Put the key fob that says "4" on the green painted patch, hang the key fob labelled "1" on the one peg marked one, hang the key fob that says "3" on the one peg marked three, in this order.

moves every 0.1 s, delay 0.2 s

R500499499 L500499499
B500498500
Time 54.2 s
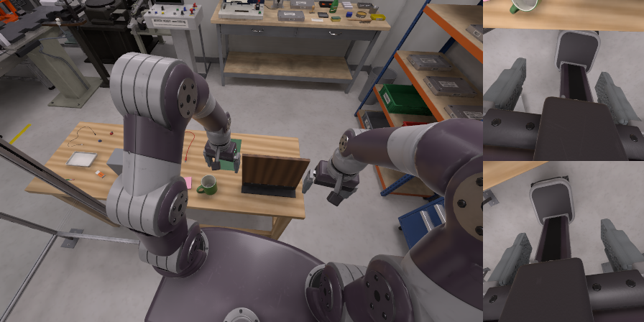C555 R563635313500600499596500474094e556532262 L484652349500600500597500474094e473541307

B501492502
B503484503
B504476504
B505468506
B506460508
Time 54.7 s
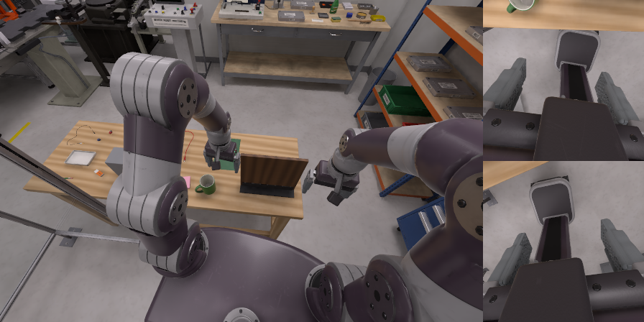C555 R564635313500600499596499473094e556532262 L485652349500600500597500474094e473540307

B507454509
B508449509
B509444510
B509439512
B510435512
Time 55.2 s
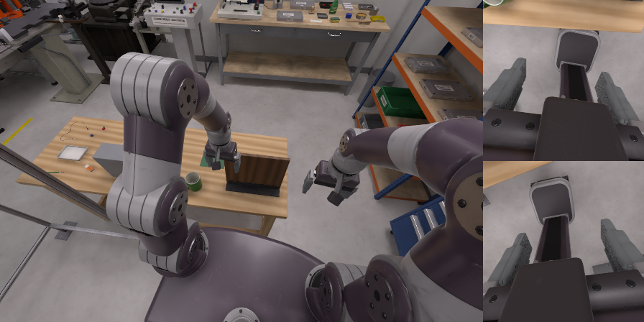C555 R563635313500600499596499473094e557532262 L484652349500600500597500474094e473540307

B510434512
B511432513
R500500499 B511431513
B511431513
B510433513
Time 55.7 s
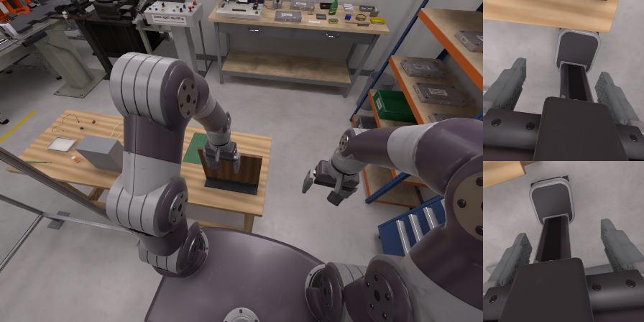C555 R563635313500600499596500474094e556532262 L484652349500600500597500474094e473541307

B510436512
B510438511
B509442511
B508448510
B507453509
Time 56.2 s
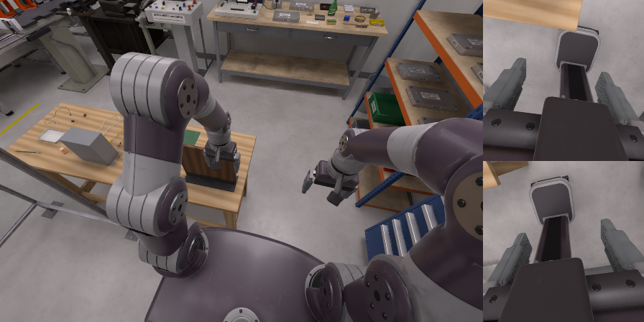C555 R563635313500600499596500474094e552532262 L484652349500600500597500474094e469541308

B506460507
B505467506
B504474505
B503482504
B502490502
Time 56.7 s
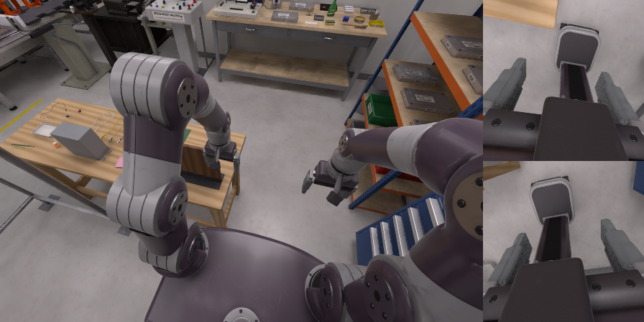C555 R562635313500600499596500474094e555532262 L484652349500600500597501474094e471541307

B502497500
B505500500
B510501500
B516500500
B523500500
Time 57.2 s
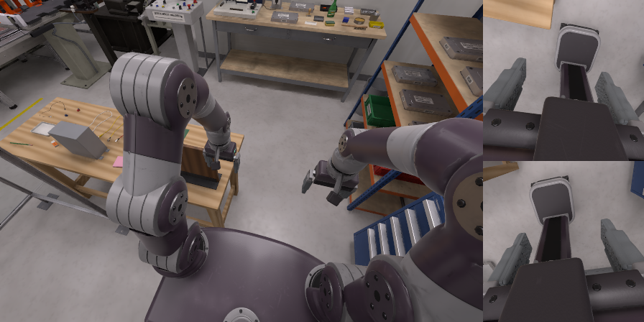C555 R563635314500600500596500474094e557532262 L485651349500600501597500474094e474540308

B529500500
B534500500
B540500500
B544500500
B548500500
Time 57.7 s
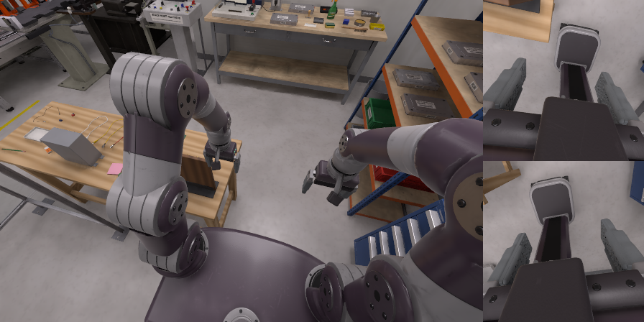C555 R563635313500600499596500474094e556532263 L484651349500600500597500474094e473540308

B553500500
B557500500
B559500500
B562500500
B564500500
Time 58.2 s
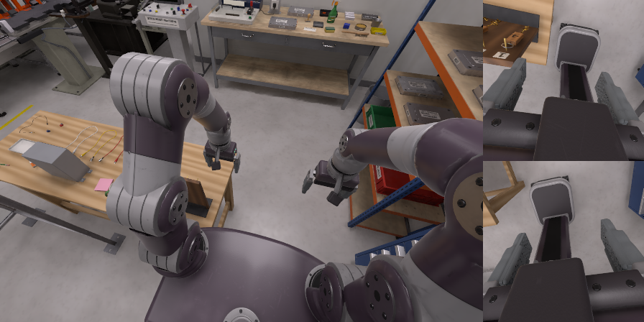C555 R563635313500600499596500474094e555532259 L484652349500600500597500474094e472540304

B566500499
B567500499
B567500500
B566500500
B567500500
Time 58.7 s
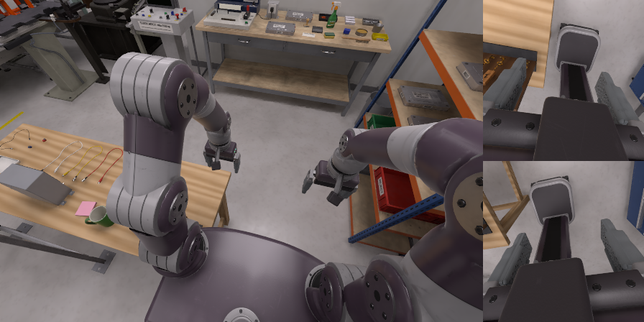C555 R563635313500600499596500474094e555532258 L484652349500600500597500474094e472540303

B565500500
B563500500
B561500500
B559500500
B555500500
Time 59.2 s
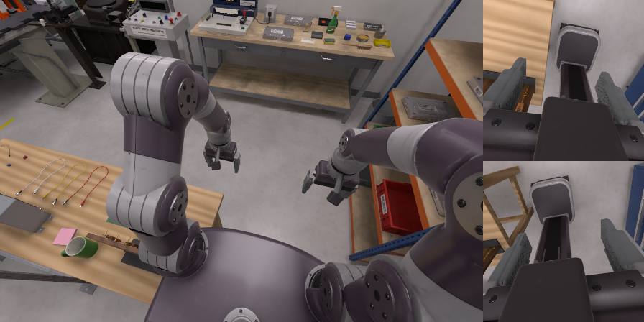C555 R563635313500600499596500474094e556532261 L484652349500600500597500474094e473540307

B551500500
B547500500
B542500500
B537500500
B531500500
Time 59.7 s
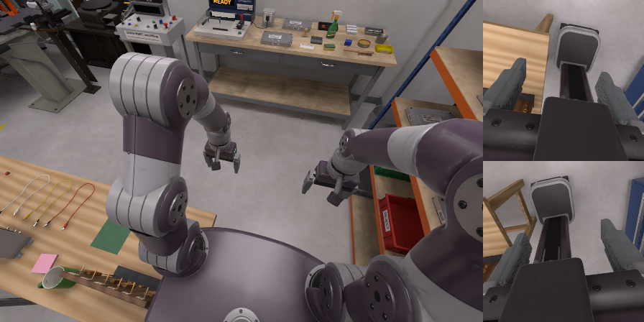C556 R563635313500600499596500474094e556532261 L484652348500600500597500474094e472540306

B526500500
B521500500
B515500500
B508500500
hold
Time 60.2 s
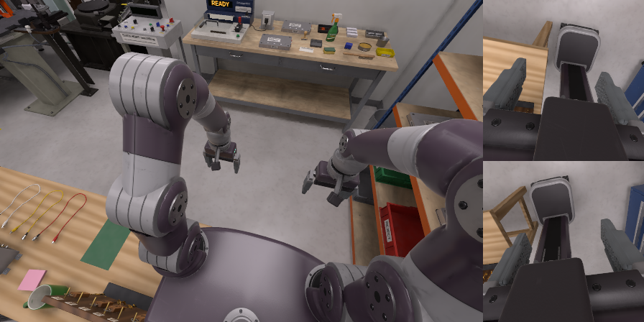C556 R563635313500600499596500474094e556532260 L484652348500600500597500474094e472540305

hold
hold
hold
hold
hold
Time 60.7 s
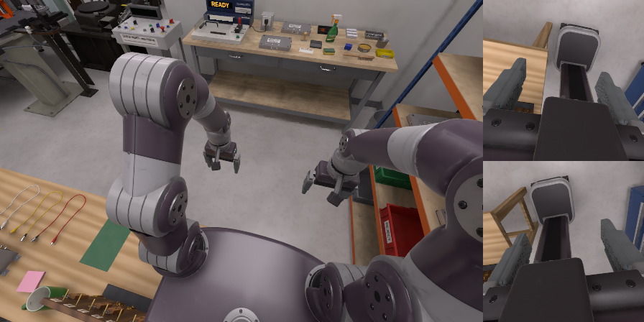C555 R563635313500600499596500474094e556532263 L484651349500600500597500474094e473540308

hold
hold
hold
hold
L501502501500497499500
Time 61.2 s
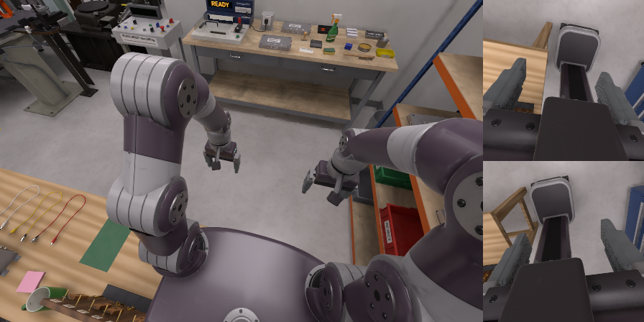C555 R563635313500600499596500474094e556532262 L484652349500600500597500474094e473541307

L502508505501491497500
L502514510502484494500
L500521516503475492500
L495527522505467492500
Re500501500 L485533527506459493500e493519532
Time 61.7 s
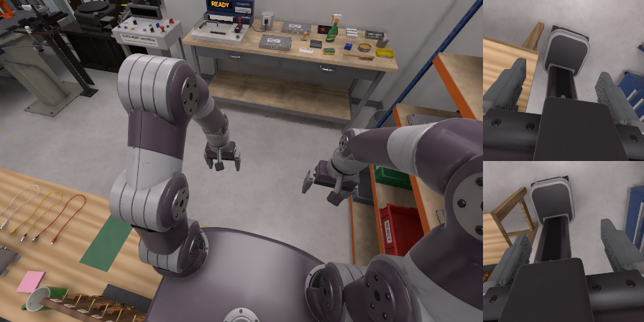C555 R563635313500600499596500474094e556532262 L485660355509600505599491505094e472544313

L470538529508451495500e489524536
L450544525508444500500e484530536
Re500500501 L429548513507439507500e479535537
L411549493505436514500
L397547466502435522500
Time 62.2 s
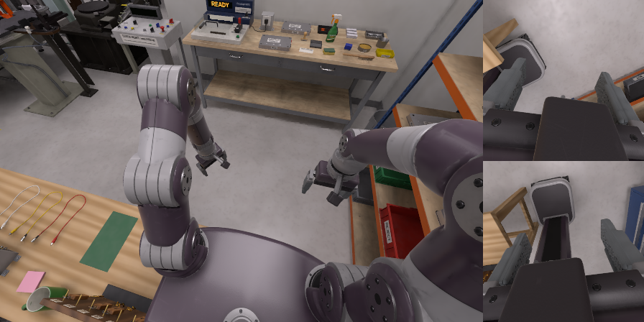C555 R563636313500600499596500474094e556532262 L459684366494598521549485586094e464560333

L394541438498437528500
L402532410491441533500
L419521389484445536500
L445508378478450535500
L473496378472456531500
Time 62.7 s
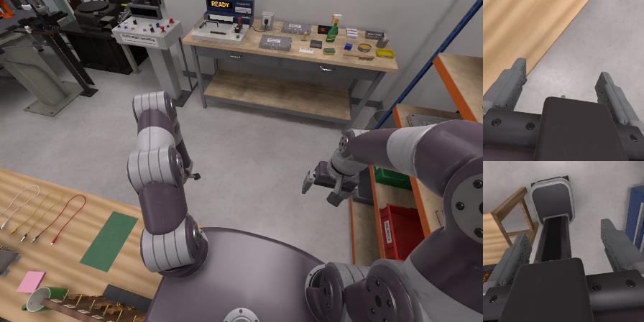C555 R563636313500600499596500473094e556532261 L409703323444576468447496584094e443588345

L498486388470462526500
L516480405470468520500
L526479425472474514500
L528480446477479510500
L524484465483485507500
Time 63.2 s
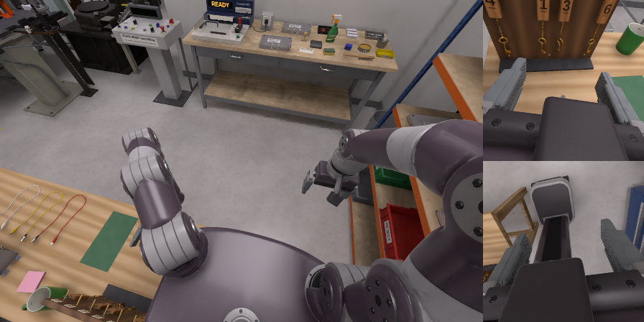C555 R563636313500600499596500474094e557532262 L411696273464523410407500537094e425615341

L515490480489492503500
L507496492495497501500
hold
L501499499
hold
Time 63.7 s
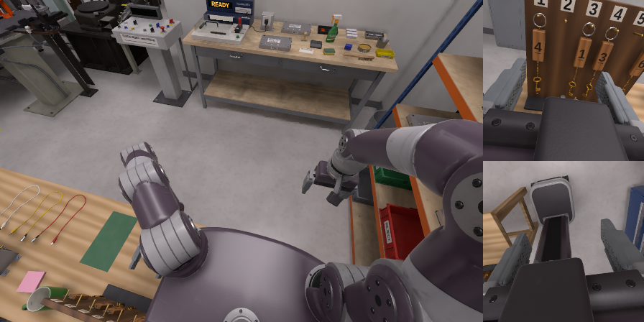C555 R563636313500600499596500474094e557532262 L417693265473509404404500527094e422623338

hold
hold
hold
L501499498
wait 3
L503497494500500500492
L505495487500500500473
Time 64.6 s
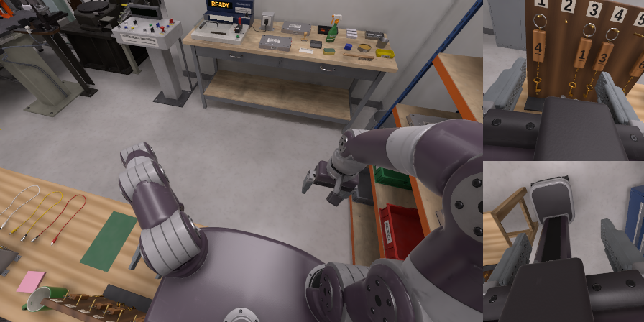C555 R563636313500600499596500474094e556532262 L417693265473509404404500527094e422623337

L508492477
L511489468500500500477
L514488462
L513488461500499500494
L508490464
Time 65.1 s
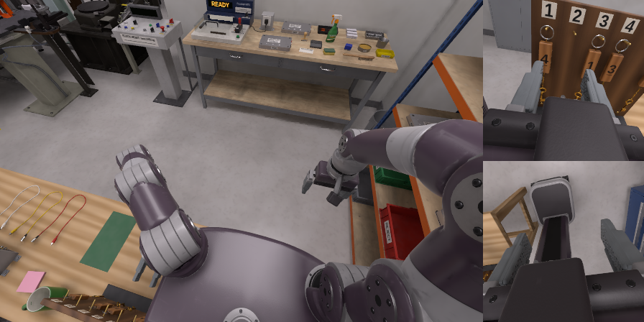C555 R563636313500600499596500474094e556532262 L420689254473508404404500527044e418623332

L501494467
L497497472
L496500478501501500500
L497500484
L498499489
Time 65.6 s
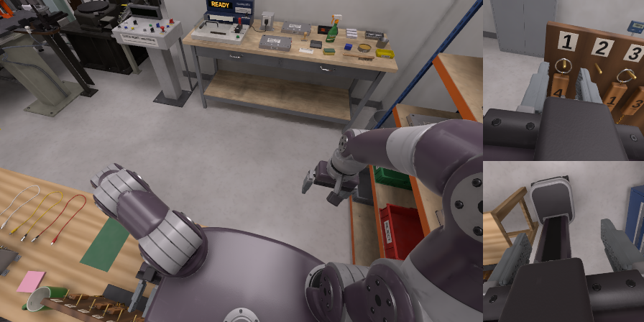C555 R563635313500600499596500473094e557532262 L422686236475509404403500525038e403626313

L500499494
L501500498
hold
L500499500500500500462
hold
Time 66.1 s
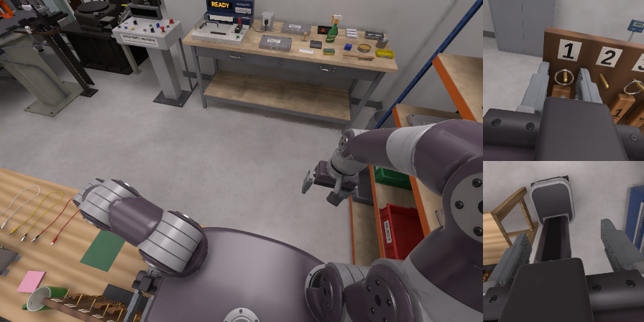C555 R563636313500600499596500474094e557532262 L421686232474509404403500526038e400627307

hold
hold
L501499500
L502496502
L502494504
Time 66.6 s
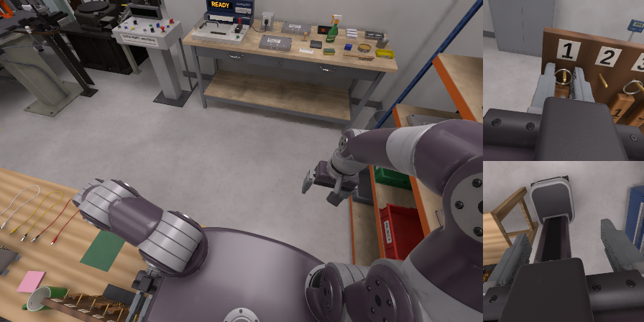C555 R563635313500600499596500474094e557532262 L421686232474509404403500526023e400627307

L503494508
L504496512
L505497515
L505497515
L505498513
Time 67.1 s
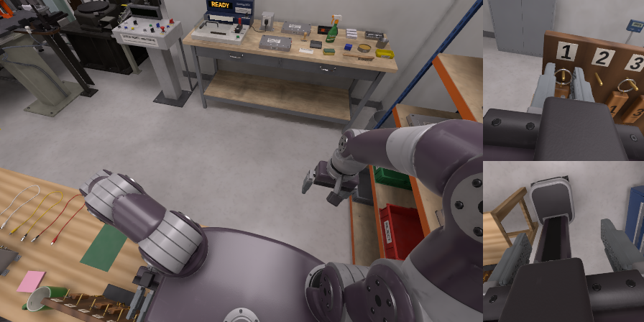C555 R563635313500600499596499474094e557532262 L422684236474509404404500527023e406624318

L504498510
hold
L501499500
hold
hold
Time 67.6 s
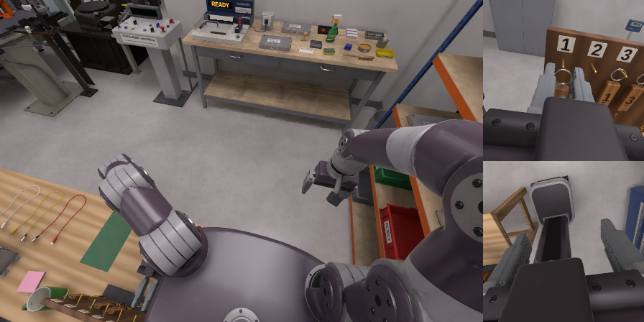C555 R563636313500600499596500474094e556532262 L423683242474509404404500526023e411622325

hold
hold
hold
L497500504500501500500
L493500508501502500500
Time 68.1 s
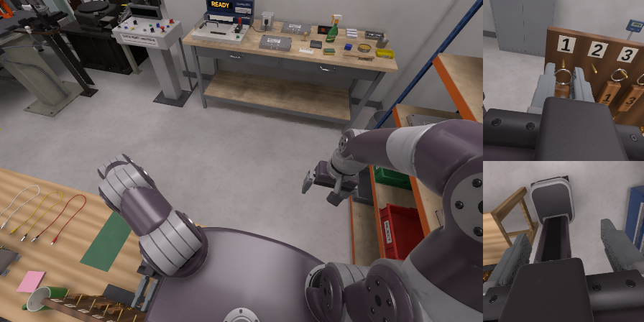C555 R563636313500600499596500474094e557532262 L424683242474509404403500526023e411622325

L488501514503502499500
L483502520504503498500
L477503527505505497500
L472503533506507496500
L468504537507507496500
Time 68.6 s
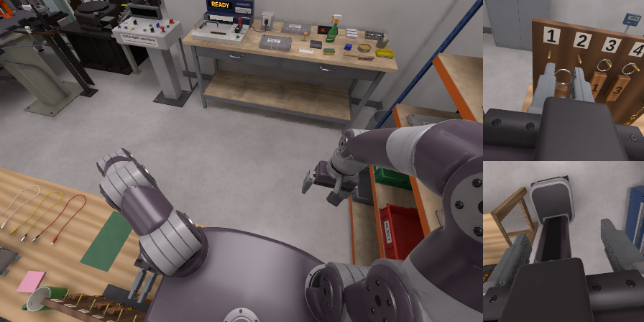C555 R563636313500600499596500474094e557532262 L417684250470514406405501531023e413615329

L465504540508507496500
L463504542508508496500
L463504542508508496500
L464505542508508496500
L464505543508508496500
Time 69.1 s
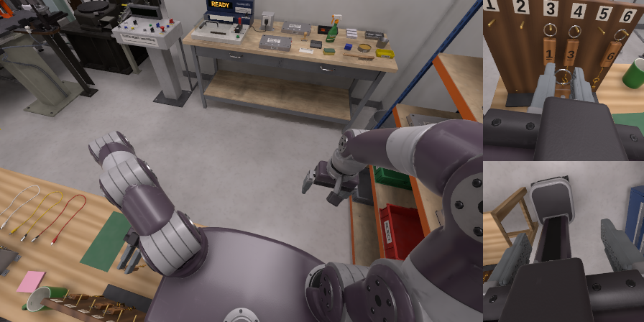C555 R563636313500600499596500474094e557532262 L398686272459530414410504544023e414601332

L464504543508508495500
L464504543508508495500
L465504542509508496500
L465504542509508496500
L465504543509508495500
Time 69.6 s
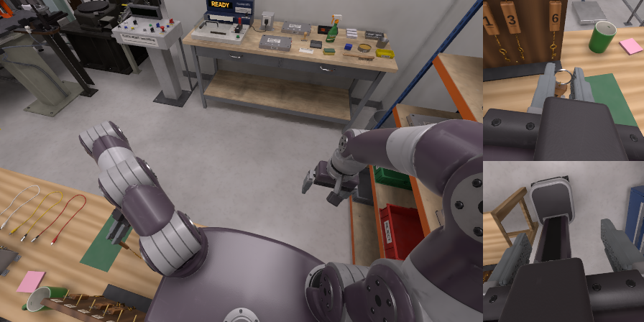C555 R563636313500600499596500474094e557532262 L377688296451545426418504557023e413594332

L466504542508508496500
L470504536507508496500
L474504530507507497500
L479507522507505497500
L483511514506504496500
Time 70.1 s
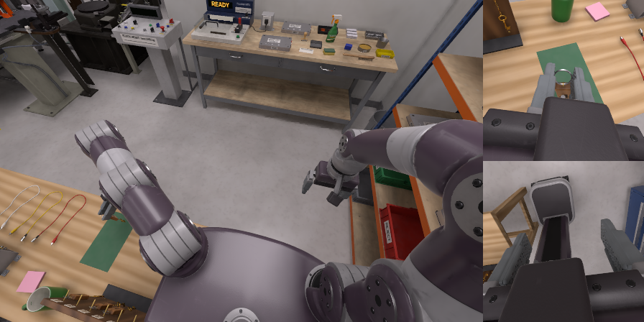C555 R563636313500600499596500473094e557532262 L359690318446559440427502568023e411595331

L488517503506503496500
L492521493506501496500
L496528484506501494500
L497534478507500493500
L498538474508500493500
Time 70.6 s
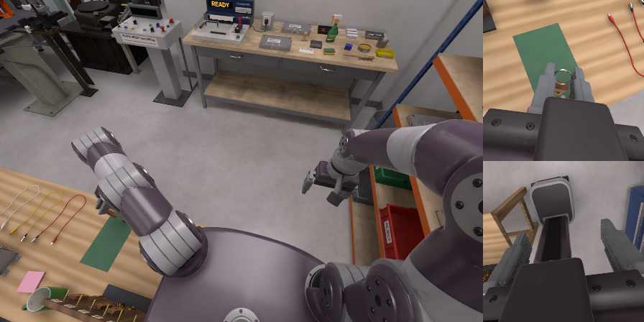C555 R563636313500600499596500473094e557532262 L351701321449570450431500572023e406601327

L497539473508500493500
L494535473507500494500
L491529472505500496500
L485522471503500498500
L480517471
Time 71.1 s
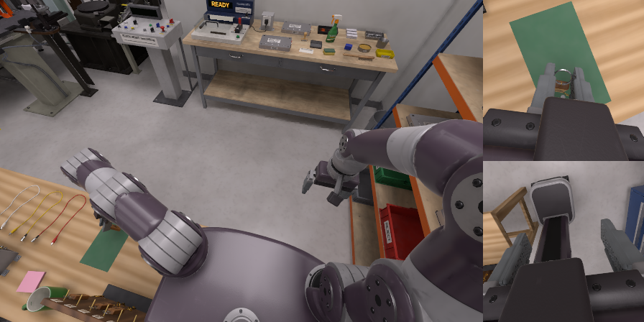C555 R563635313500600499596500473094e557532262 L348719309457580459430500572023e397612316

L479516472
L481518474500500500500
L484520478
L487521482
L491520487
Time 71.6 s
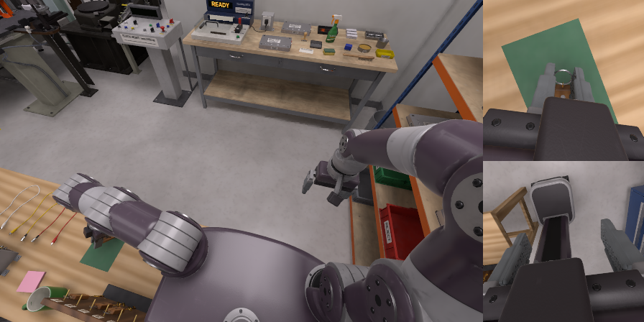C555 R563635313500600499596500473094e557532262 L336731293459582460430500572023e392624304

L494517491
L497514494
L500511497
L501506498
L501501499
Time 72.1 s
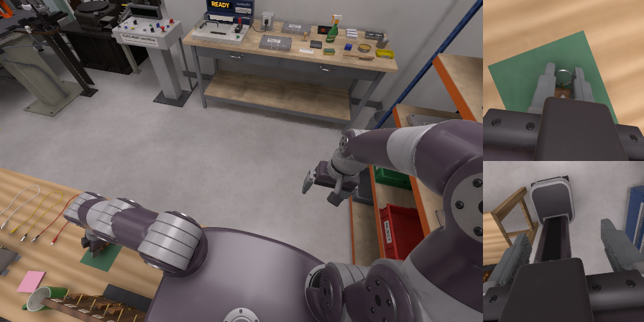C555 R564635313500600499596500474094e557532262 L332740288459582460430500572023e393636299

L501499500501500500500
hold
hold
L501499499500500500515
hold
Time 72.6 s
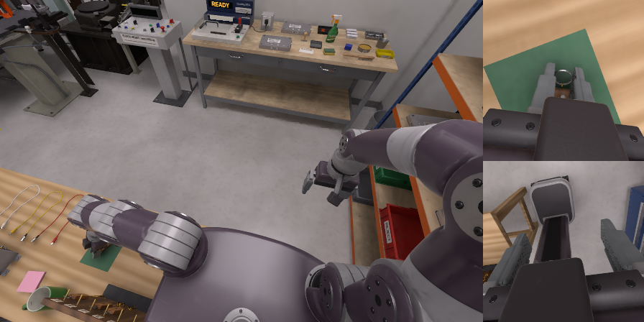C555 R563635313500600499596500474094e557532262 L332741288458582460431500572023e393636299

hold
hold
L501497500
L502491501
L504483502
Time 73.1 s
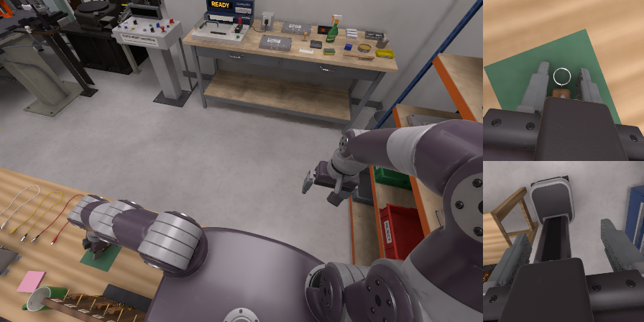C555 R563635313500600499596500474094e557532262 L332741288458582460431500572038e393636299

L508472501499499501500
L513464499497498502500
L522464491494496503500
L530467483490494505500
L537470476487492507500
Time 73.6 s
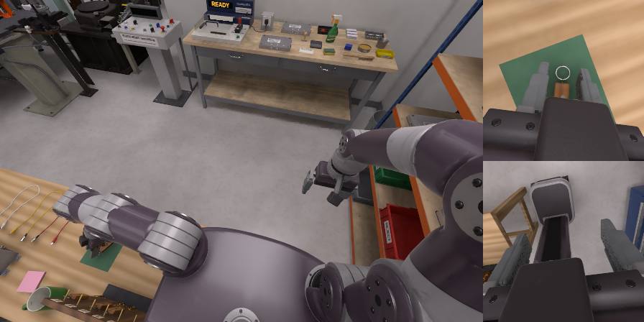C555 R564636313500600499596499474094e557532262 L336728289457580458429500571038e391619303

Re500501500 L541471473486491508500e504484514
L542472472485491508500
L542473472485491508500
L543472472485490508500
L545471471484490508500
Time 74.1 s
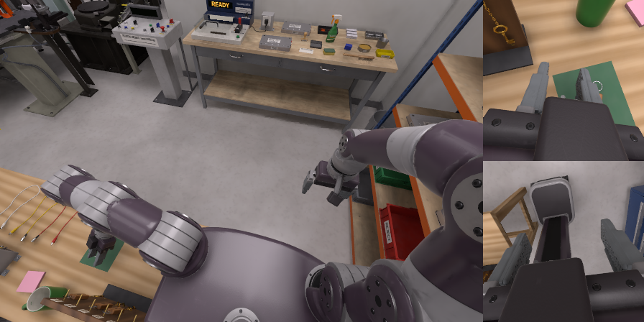C555 R563635313500600499596499474094e557532262 L359711274455559433419504558038e394609309

L545471472484490509500
L544471473484490509500
L544472473484490508500
L544472473485490508500
L543473475486491508500
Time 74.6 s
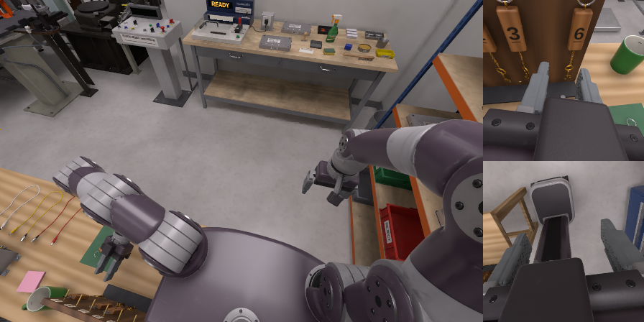C555 R563635313500600499596499473094e557532262 L383696259462532413409504541038e398611315

L539475477486492508500
L530480482489494506500
L520487489493495503500
L511494494
L504497497498499501500
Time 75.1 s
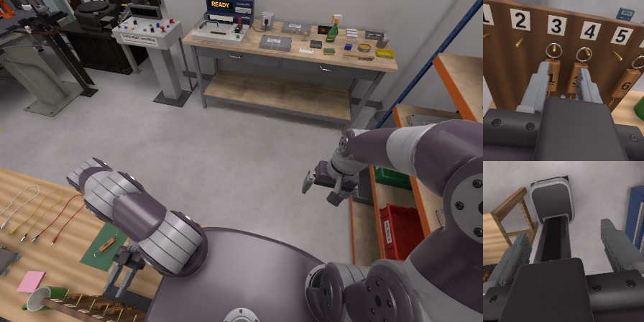C555 R563635313500600499596500473094e557532262 L399686250471511405404500530038e400615316

hold
hold
L500500493
L498500487501499500500
L496500482
